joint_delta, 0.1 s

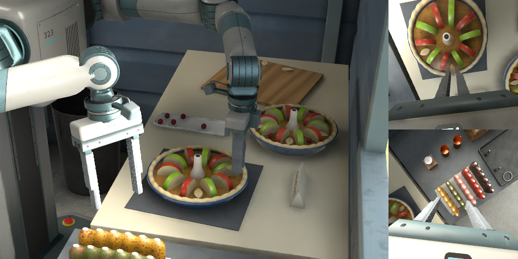R joints 118 65 -103 105 -85 95 -112, 577 -455 218, 15 -9 -99, -50 -87 0, 80. L joints 97 1 -100 65 -80 85 70, 684 -67 87, -1 1 -100, -13 99 1, 17. Torso joints 633. Base. Camera 1140 -1304 958, -37 78 -51, 90 43 1

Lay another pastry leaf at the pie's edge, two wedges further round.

L498500500501498495505499 B500500500
